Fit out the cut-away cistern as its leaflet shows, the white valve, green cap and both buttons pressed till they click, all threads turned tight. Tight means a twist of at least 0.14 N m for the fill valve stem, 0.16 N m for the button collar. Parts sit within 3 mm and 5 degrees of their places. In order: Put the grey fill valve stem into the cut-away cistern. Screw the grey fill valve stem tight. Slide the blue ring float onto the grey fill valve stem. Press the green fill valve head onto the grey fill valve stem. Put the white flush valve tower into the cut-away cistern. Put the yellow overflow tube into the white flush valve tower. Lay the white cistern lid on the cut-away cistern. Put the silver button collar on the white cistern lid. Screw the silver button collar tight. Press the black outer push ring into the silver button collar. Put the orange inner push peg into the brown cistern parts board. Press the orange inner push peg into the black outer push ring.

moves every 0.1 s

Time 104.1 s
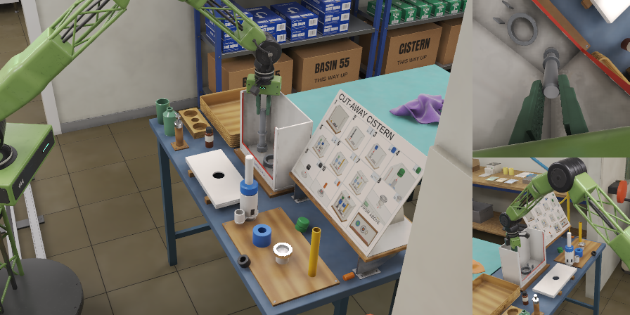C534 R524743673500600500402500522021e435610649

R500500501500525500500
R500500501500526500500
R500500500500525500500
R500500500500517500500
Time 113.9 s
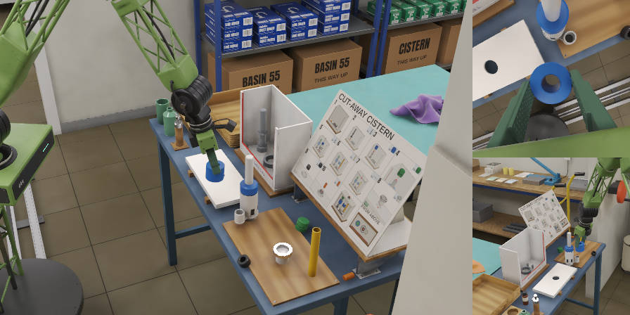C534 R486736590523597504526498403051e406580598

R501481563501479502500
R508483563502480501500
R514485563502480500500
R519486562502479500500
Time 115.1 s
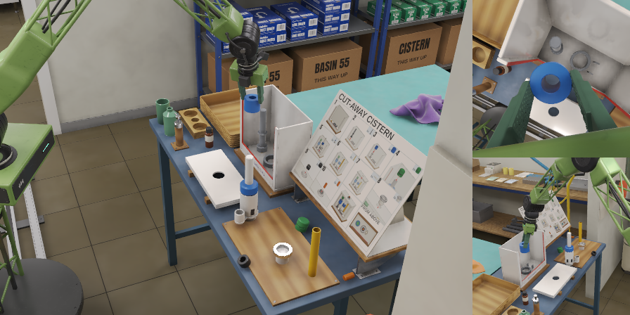C534 R514722663511596526591501458051e419591634

R523509529502493499500
R515511518
R508507508
hold
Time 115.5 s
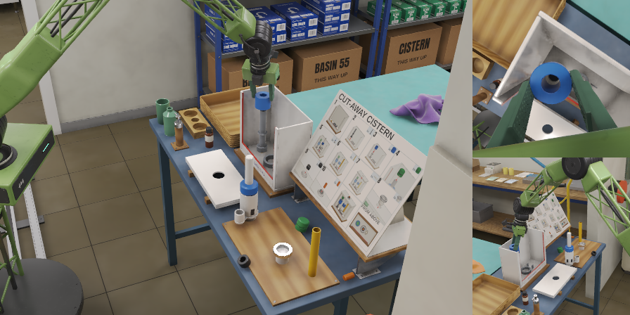C534 R524726674510595529594500466051e426597638

hold
hold
R500506500
R500510500500500499500
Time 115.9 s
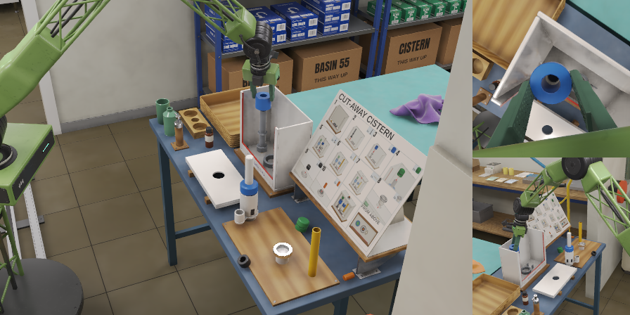C534 R524726674510595529594500466051e426598638

R501513500
R500513500
R500517500
R500522500
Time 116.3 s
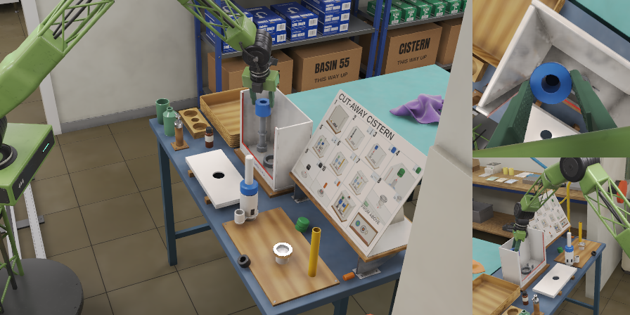C534 R524733674511595529594499466051e429600639

R501525500
R500527500
R500526500
R500524500
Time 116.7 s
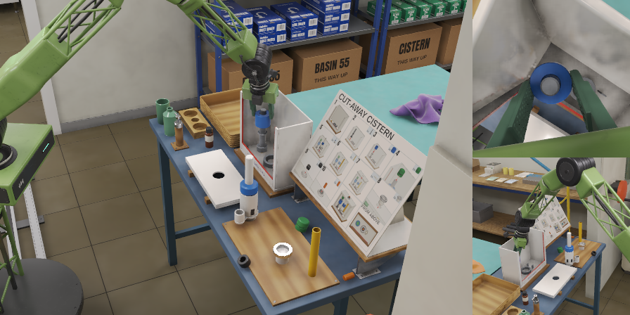C534 R524745674511595529594499466051e434606640

R500520500
R500513500
R500506500
hold
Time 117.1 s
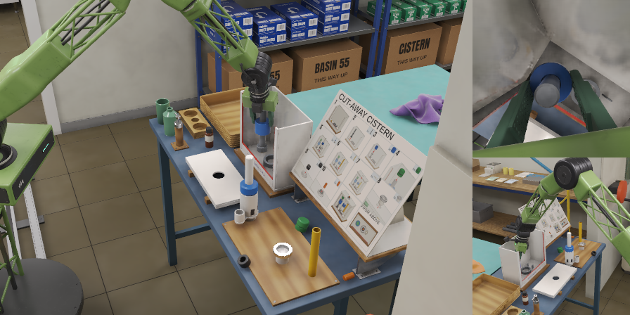C534 R524751674511595529594499466051e437609640

hold
R500500500
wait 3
R500500500500500500511
hold
hold
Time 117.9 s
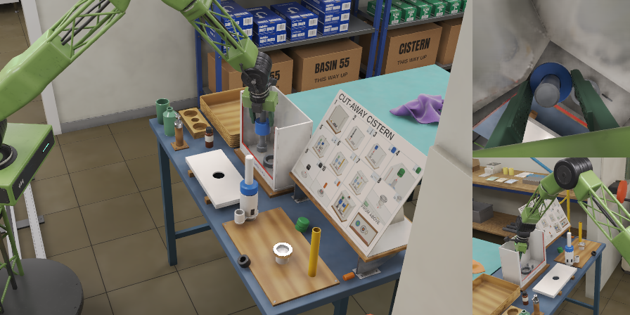C534 R524751674511595529594499466059e437609640

hold
hold
hold
R499489499
R497479496
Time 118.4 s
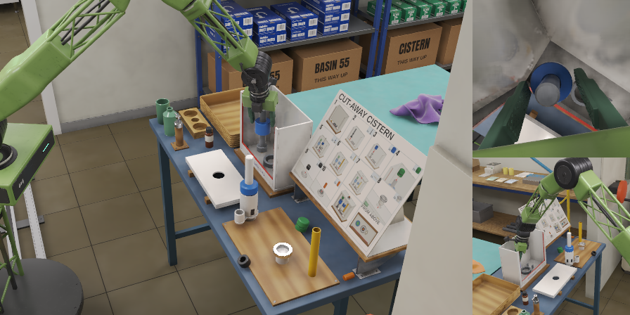C534 R524749674511595529594499466063e436608640

R489475485499501501500
R482478472498504502497
R479481458498508504500
R479484449497510505500
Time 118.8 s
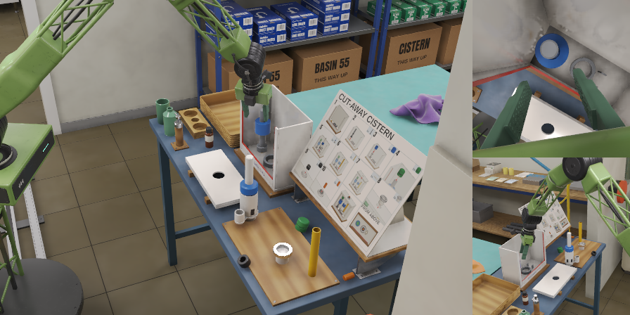C534 R517739663510596526592501460060e428599633

R485489443496511505500
R490492440496512505500
R498495439496512505500
R504498439496511505500
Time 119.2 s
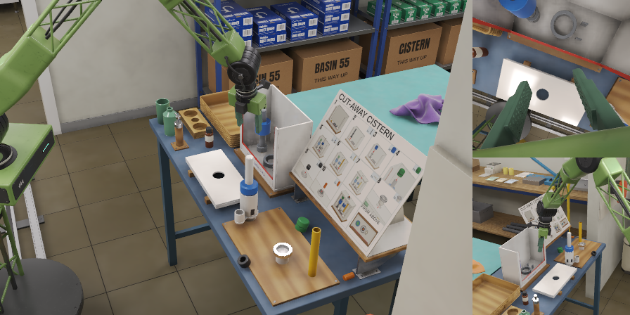C534 R512735637507598520583505444060e424593620

R512500440496511504500
R518503441496512504500
R523506444496512504500
R529508447495512503500
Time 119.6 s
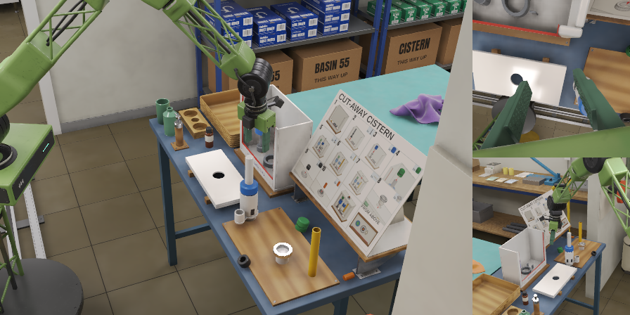C534 R518736611504599514571507430060e428598608

R533510450495512503500
R536513453495512503500
R538519456495512502500
R539523460495512502500
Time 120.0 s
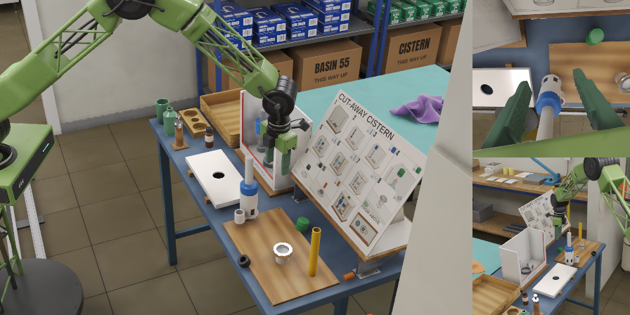C534 R533742589501600507557505418060e440611598

R539529465495512502500
R537535470495511502500
R529538479496509501500
R520538486497506500500
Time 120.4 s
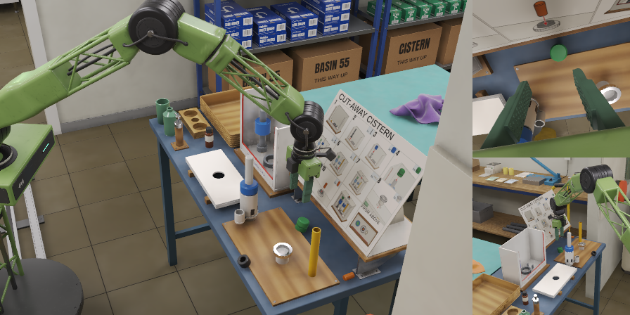C534 R548756576498600500543501409060e453631591

R511531493498503499500
R505523498
R502511500500501499500
hold
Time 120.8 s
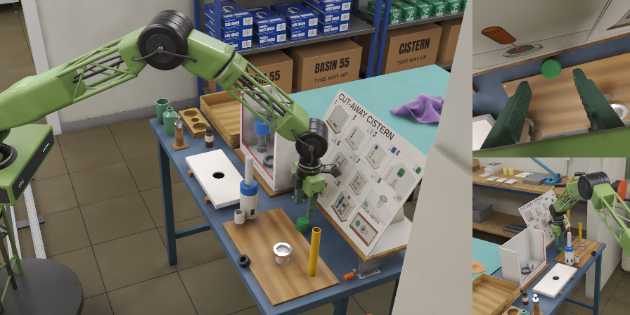C534 R551766574498600499539500408060e458639590

R500500500500500500500
hold
R500502500
R500509500500499500500
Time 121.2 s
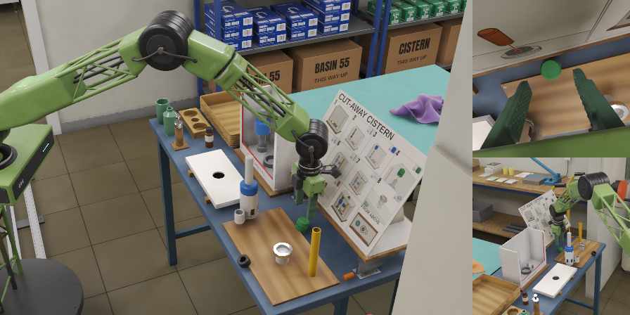C534 R551767574498600499540500408060e458639590

R499517500
R499523500500499500500
R499524500
R499521500
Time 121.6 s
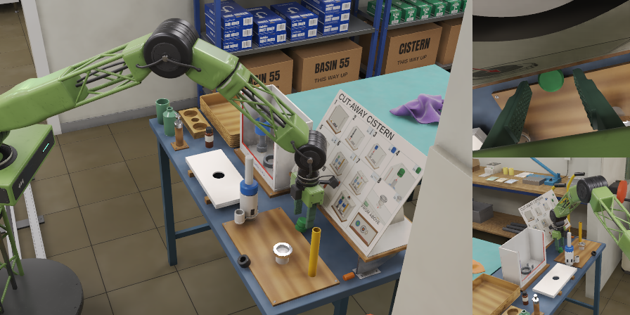C534 R551777574498600499541500409060e460644590

R500515500
R500507500
R500503500
hold
R500500500500500500460
